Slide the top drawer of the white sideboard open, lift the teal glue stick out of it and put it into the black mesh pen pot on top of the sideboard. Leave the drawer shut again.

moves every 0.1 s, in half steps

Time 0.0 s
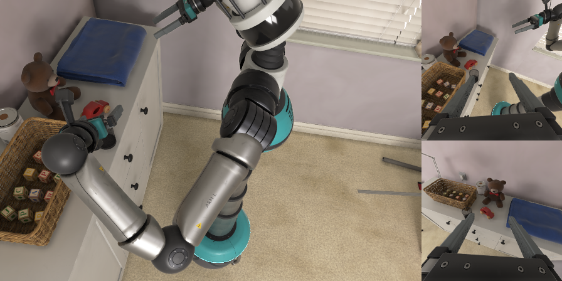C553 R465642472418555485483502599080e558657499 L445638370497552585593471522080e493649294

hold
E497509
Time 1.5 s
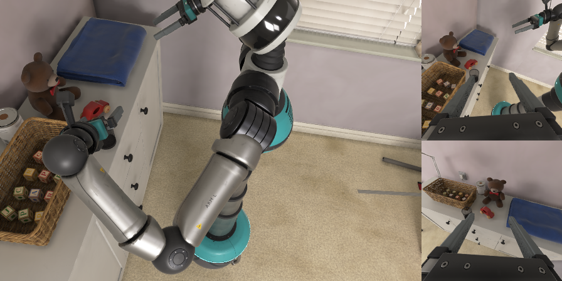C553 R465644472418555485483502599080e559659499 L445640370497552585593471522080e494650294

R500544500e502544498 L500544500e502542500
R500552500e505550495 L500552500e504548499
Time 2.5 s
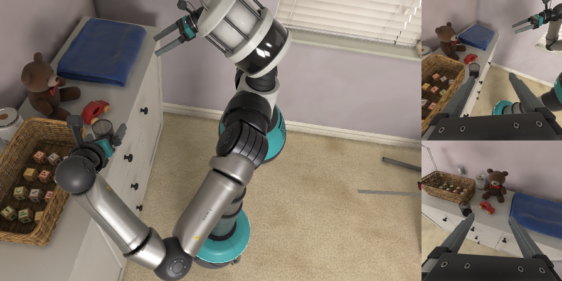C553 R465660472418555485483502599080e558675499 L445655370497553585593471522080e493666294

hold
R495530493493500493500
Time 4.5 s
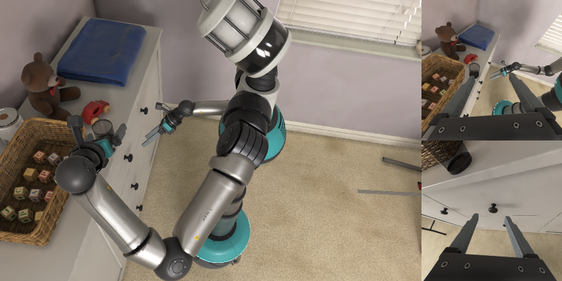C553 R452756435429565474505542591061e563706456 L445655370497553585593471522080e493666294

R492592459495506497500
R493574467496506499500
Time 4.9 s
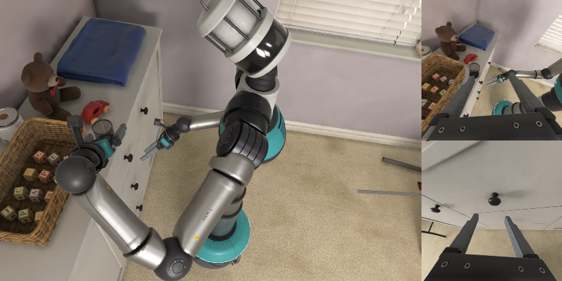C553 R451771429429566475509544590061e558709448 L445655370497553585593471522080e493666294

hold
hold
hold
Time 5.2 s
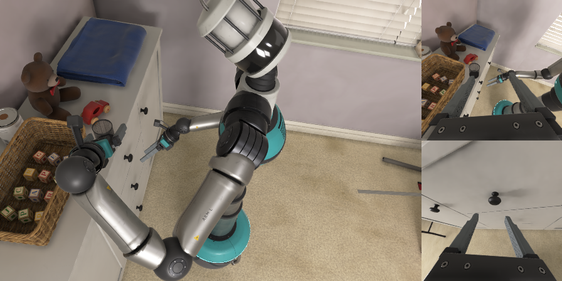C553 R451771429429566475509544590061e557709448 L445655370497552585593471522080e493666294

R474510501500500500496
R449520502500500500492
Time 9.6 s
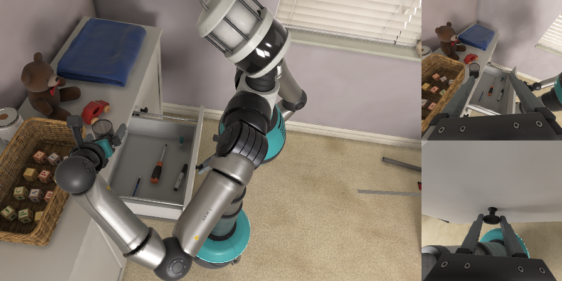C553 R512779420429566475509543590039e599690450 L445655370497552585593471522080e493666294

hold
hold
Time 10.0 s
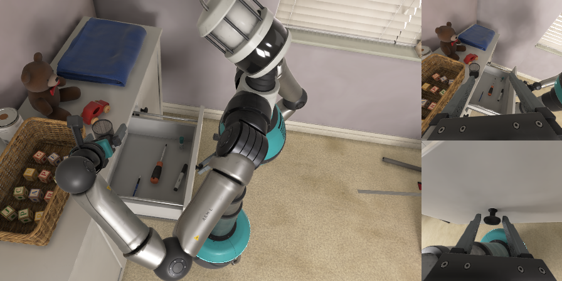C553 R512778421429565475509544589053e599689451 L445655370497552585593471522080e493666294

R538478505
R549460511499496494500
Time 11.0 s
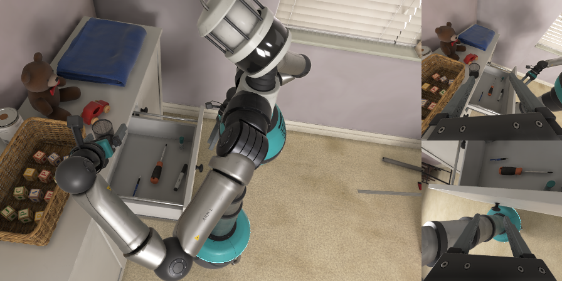C553 R521747432469582452495549587054e601671476 L445655370497552585593471522080e494666294

R499436527493476475500
R499436527495476474500
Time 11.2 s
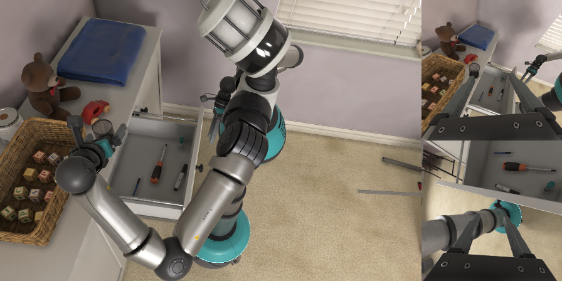C553 R522740435481583448493552585054e595668486 L445655370497552585593471522080e494666294

R498436529495474474500e418464579
R488444531500472478500
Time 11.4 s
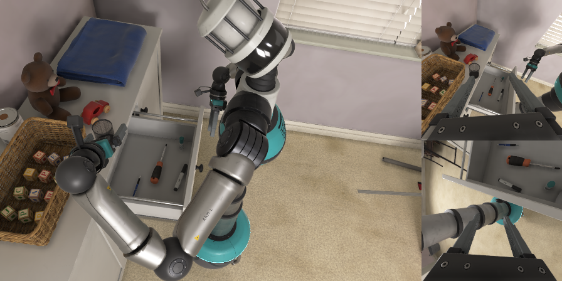C553 R521733438495584446489553584054e586664494 L445655370497552585593471522080e493666294

R478460531503472483500
R469476531508472488500e422510528
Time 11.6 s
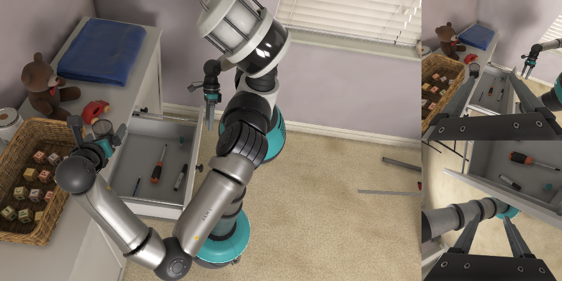C553 R518729441505585448483552584054e577662500 L445655370497552585593471522080e493666294

R462494532511472496500e434536507
R451506530515472503500
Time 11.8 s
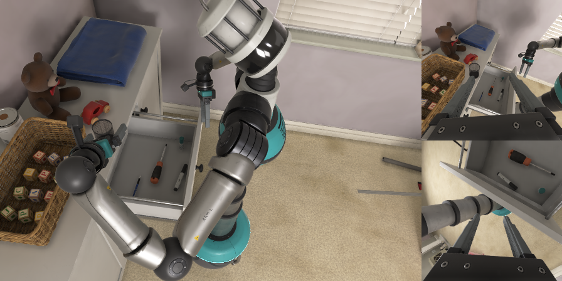C553 R514729445511587453475549584054e570665502 L445655370497552585593471522080e493666294

R445516529518472507500
R439520530520470508500
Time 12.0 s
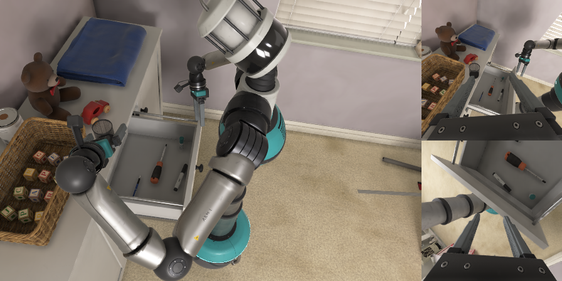C553 R508731448514591460465542584054e563671500 L445655370497553585593471522080e493666294

R437524531522470510500
R439526530522472510500
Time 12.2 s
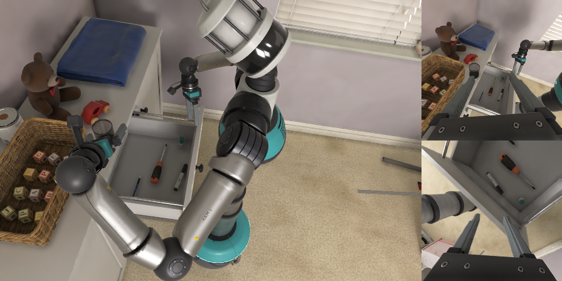C553 R502733451515594469454534582054e556677498 L445655370497553585593471522080e493666294

R445536529521474512500
R453548530521474512497
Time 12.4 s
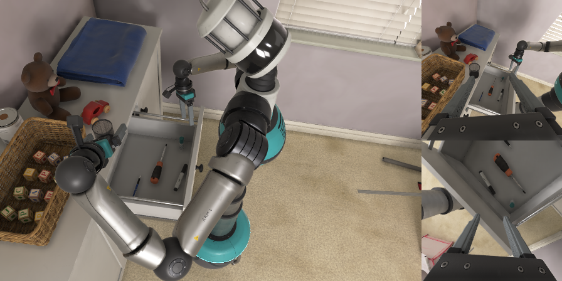C553 R496738455513597478445526580054e551680496 L445655370497553585593471522080e493666294

R465560527521476512500
R474570525521480512495
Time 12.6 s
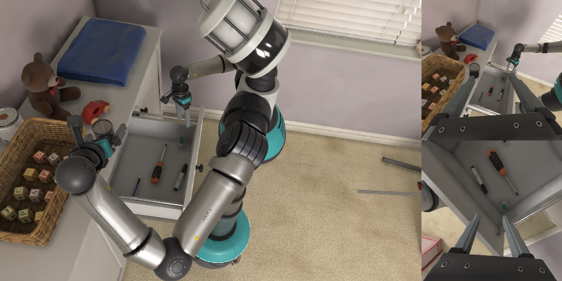C553 R492744458511598486438517576047e548682494 L445655370497553585593471522080e493666294

R482580524519484515500
R488582523517484515500
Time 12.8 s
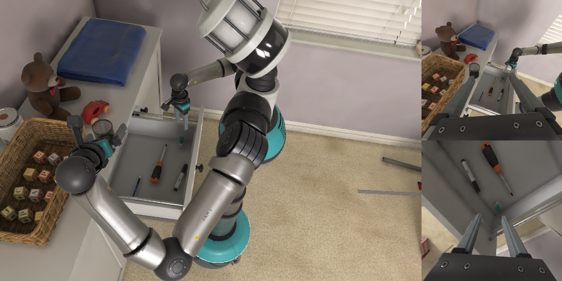C553 R491753460507600494433509573046e547685493 L445655370497553585593471522080e493666294

R493570518514486511500
R496554513512490510500
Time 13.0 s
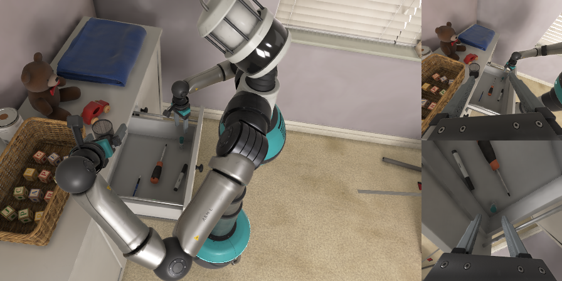C553 R490760462503600499429503570046e548686491 L445655370497552585593471522080e493666294

R497530507
R498510502502498502497
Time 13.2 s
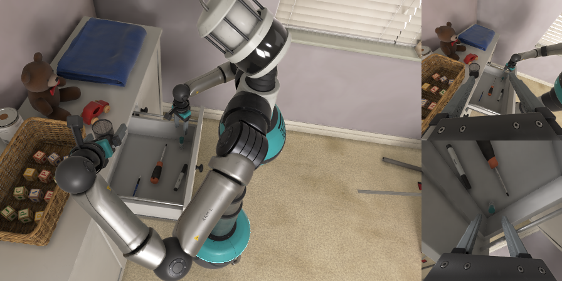C553 R490763463501600501428500569046e549687490 L445655370497552585593471522080e493666294

hold
R500498500
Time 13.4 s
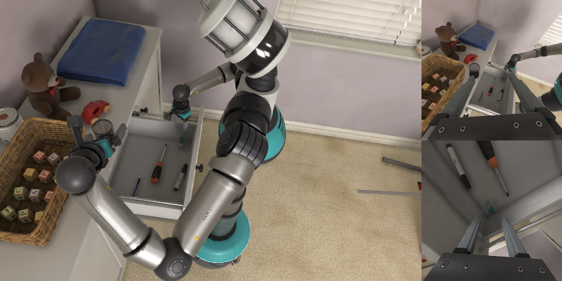C553 R490763463502600501428500569043e548687490 L445655370497552585593471522080e493666294

hold
hold
hold
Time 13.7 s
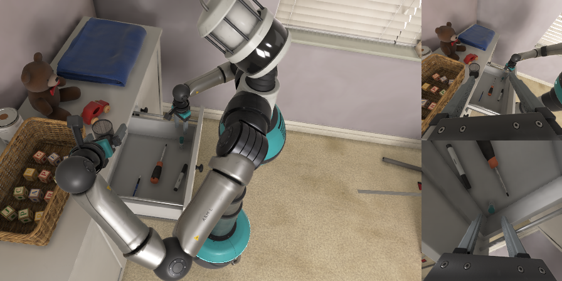C553 R490763463502600501428500569043e548687490 L445655370497552585593471522080e493666294

R502526502
R507550503500498500497
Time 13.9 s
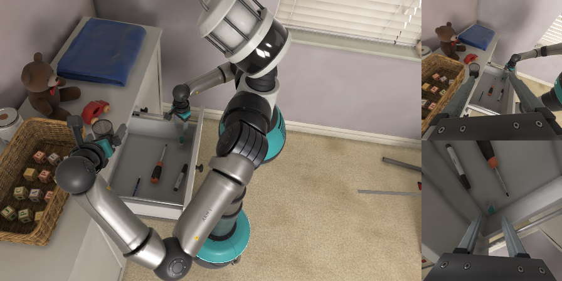C553 R490765463501600501428500569043e548688490 L445655370497552585593471522080e493666294

R509562504502496500500
R507562505502494500497
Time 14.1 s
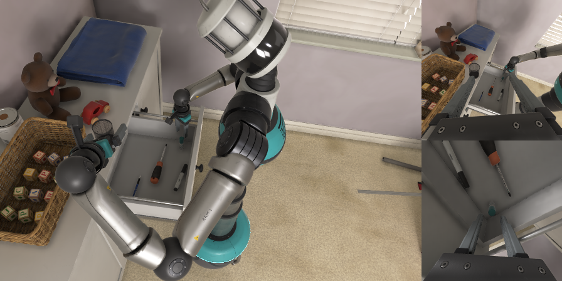C553 R491771463502600502427500568040e548690488 L445655370497552585593471522080e493666294

R505558503
R502548502500498500497
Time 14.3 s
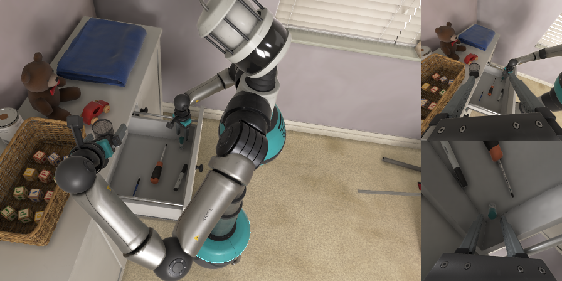C553 R491778464502600502426500567039e548692486 L445655370497552585593471522080e493666294

R502542502
R500538500
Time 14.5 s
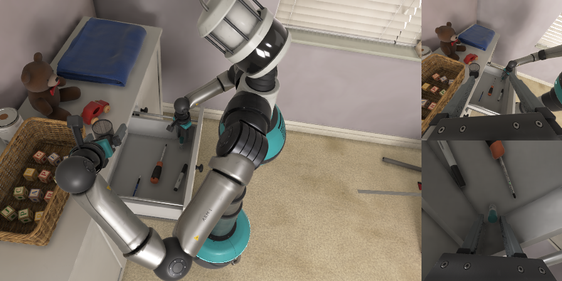C553 R491783464502600502426500567036e547693484 L445655370497552585593471522080e493666294

R500522500
hold
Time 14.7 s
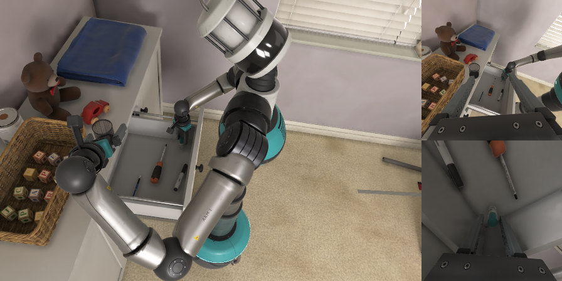C553 R491786464502600502426500567036e547694483 L445655370497552585593471522080e493666294

R500500502
R500500502500500500497
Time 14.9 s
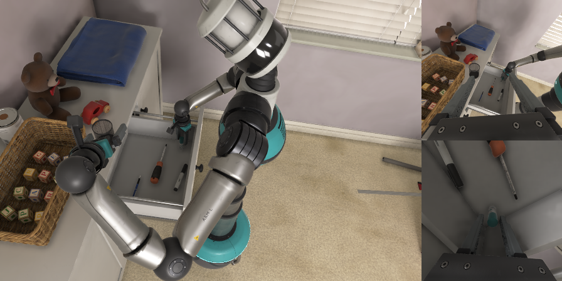C553 R491786464502600502426500567036e547694483 L445655370497552585593471522080e493666294

hold
R500500500500500500497
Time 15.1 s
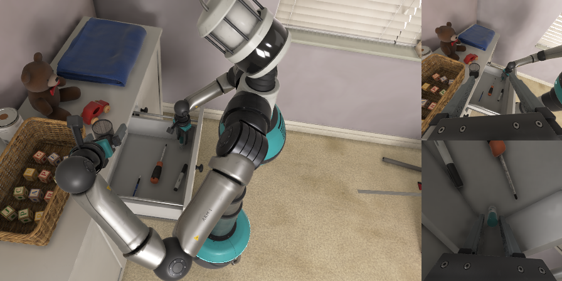C553 R491786464502600502425500567032e547694483 L445655370497552585593471522080e493666294

R500500500500500500497
R500500500500500500497
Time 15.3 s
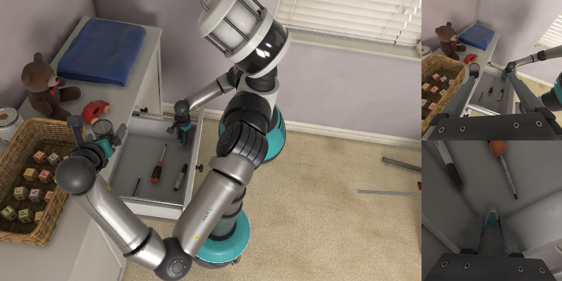C553 R491786464502600502425500567029e547694483 L445655370497552585593471522080e493666294

R500500500500500500497
R500500500500500500497
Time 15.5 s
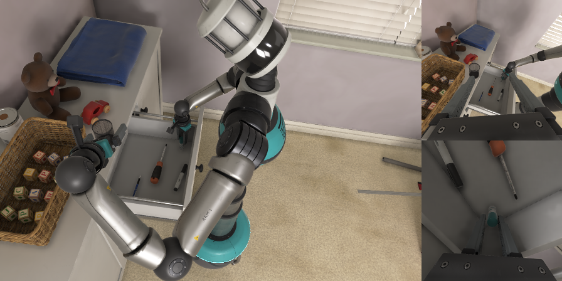C553 R491786464502600502425500567026e547694483 L445655370497552585593471522080e493666294

R500500500500500500497
R500500498500500500497
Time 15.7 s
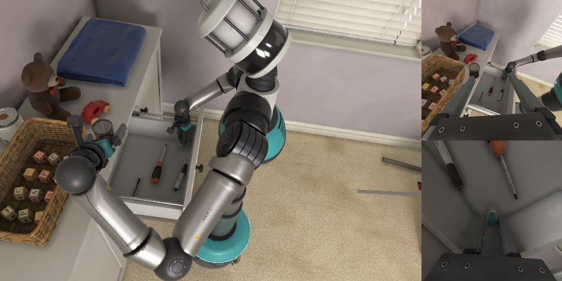C553 R491786464502600502425500567023e547694483 L445655370497552585593471522080e493666294

R500500498500500500497
R500500500500500500497
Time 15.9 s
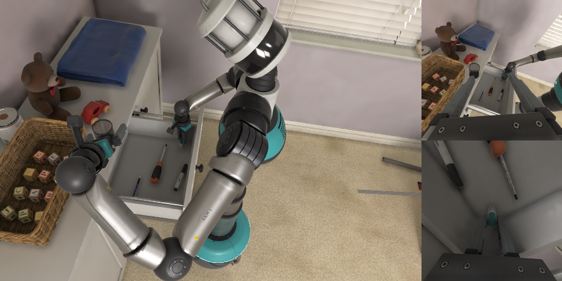C553 R491786464502600502425500567021e547694483 L445655370497552585593471522080e493666294

R500500500500500500497
hold
R500500500500500500497
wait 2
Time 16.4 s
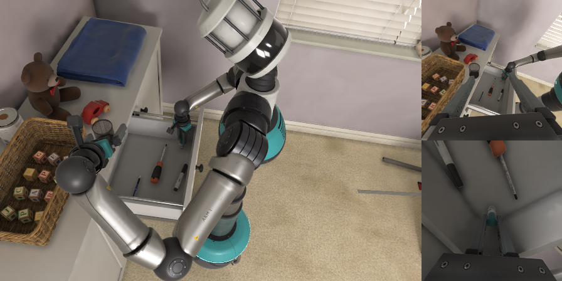C553 R491786464502600502425500567020e547694483 L445655370497552585593471522080e493666294

R498474498500500500497e507496505
R491446496
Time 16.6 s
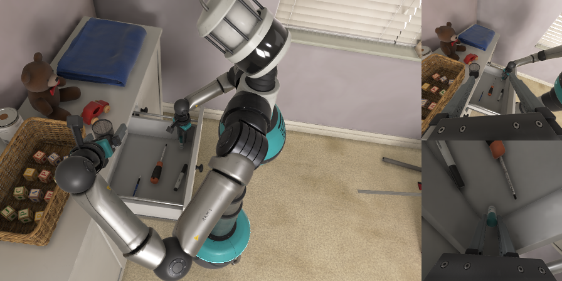C553 R491782464502600502425500567020e547694483 L445655370497552585593471522080e493666294

R482432491498502502500
R471426487495502503500
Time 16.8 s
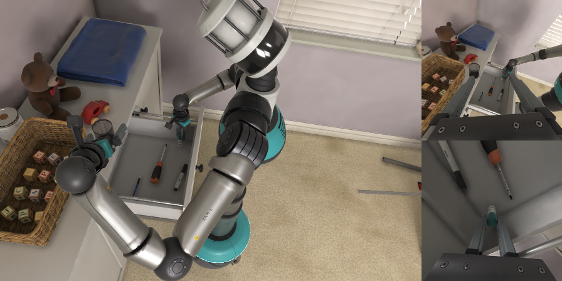C553 R489774462501600501426500567020e548692485 L445655370497552585593471522080e493666294

R456420484491502504500
R443418481487502505500
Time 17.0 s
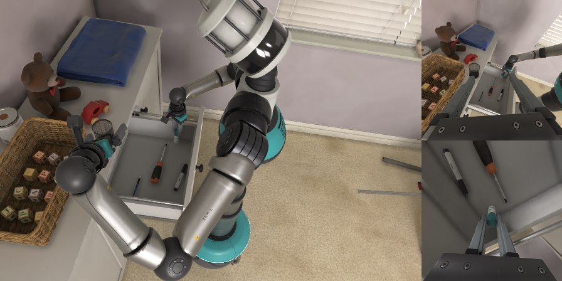C553 R484765461499600497426501567020e546690487 L445655370497552585593471522080e493666294

R438416476487504505500
R438414474487504505500
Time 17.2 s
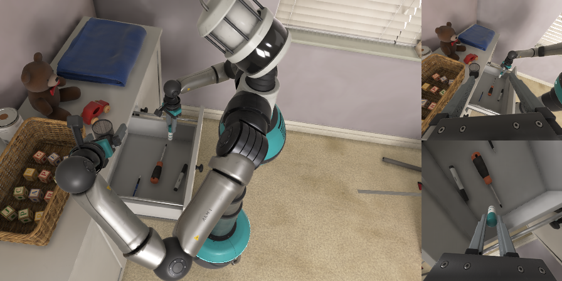C553 R477756458497600492427503568020e542689488 L445655370497552585593471522080e493666294

R438414474489504504500
R440414473491504504500
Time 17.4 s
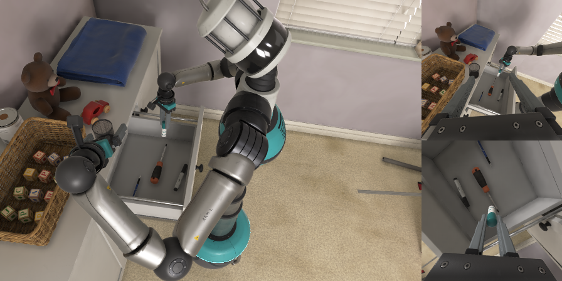C553 R470747455495599488428505569020e537688488 L445655370497552585593471522080e493666294

R441414469493504505500
R442414467497504505500e441496481
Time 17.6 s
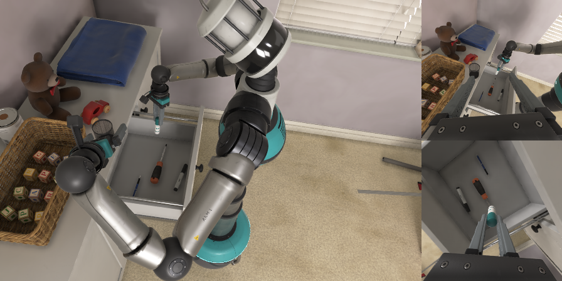C553 R464737452493599486429505570020e532687487 L445655370497552585593471522080e493666294

R444414466498504502500
R444414464498504502500e427478482
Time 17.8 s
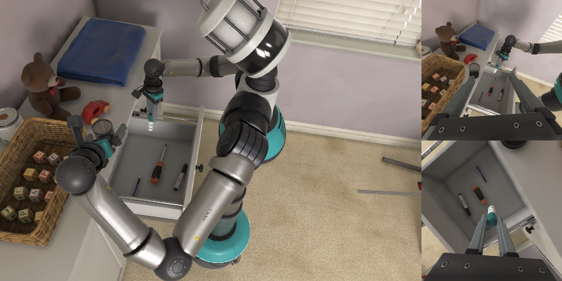C553 R458728448492599486430505571020e525686485 L445655370497552585593471522080e493666294

R444416464500504502500e424454495
R446416464500504502500e421436501
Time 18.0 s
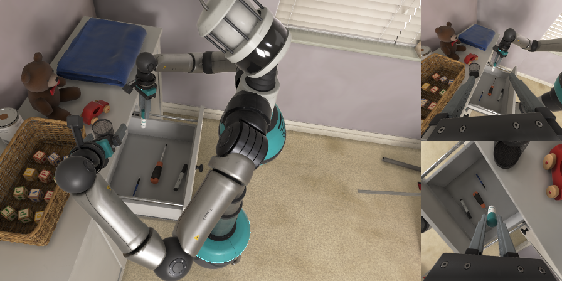C553 R453719444491599486431504572020e516682484 L445655370497553585593471522080e493666294

R444414464500506502500e425428501
R446414464498506502500e428422496
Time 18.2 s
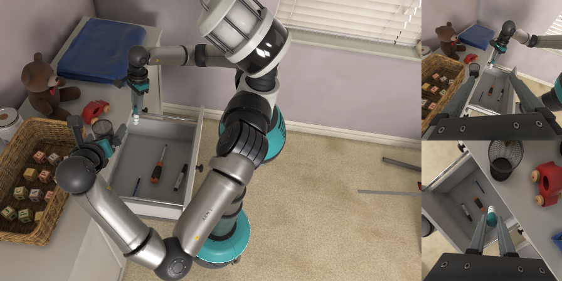C553 R447710440490599486432503574020e508674484 L445655370497552585593471522080e493666294

R446414464499504504500e435424488
R444416464500504502500e436424478
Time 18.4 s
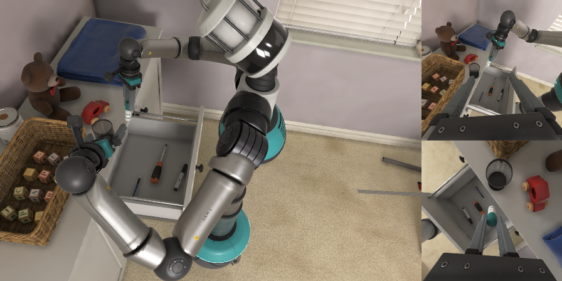C553 R441700436489598486433503575020e501666483 L445655370497552585593471522080e493666294

R441424459502506500500e433422460
R436436454505510497500e433428442
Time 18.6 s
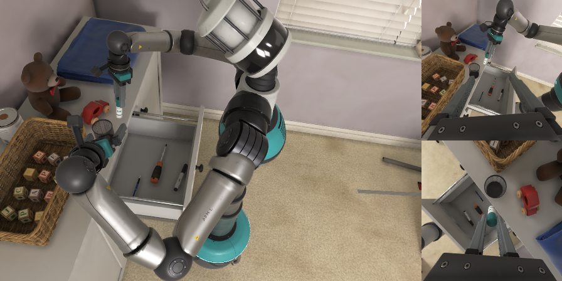C553 R435692431490599488436503576020e494657479 L445655370497553585593471522080e493666294

R433464448511512492500e432442414
R432492446516512487500e435450388
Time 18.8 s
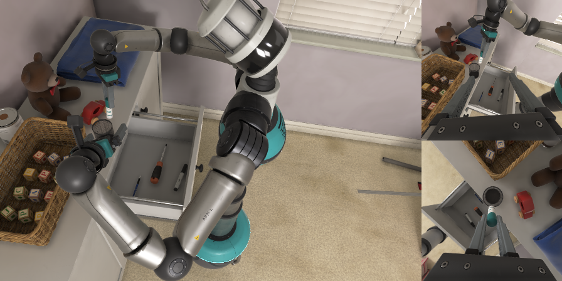C553 R427689426494600493439502579020e486651470 L445655370497553585593471522080e493666294

R444504452516512487500
R460506463512510489500
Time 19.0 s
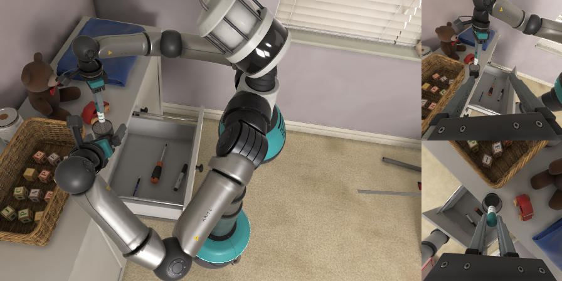C553 R422690421499600498443501582020e480646457 L445655369497552585593471522080e493666294

R478506482
R491504496502502500500
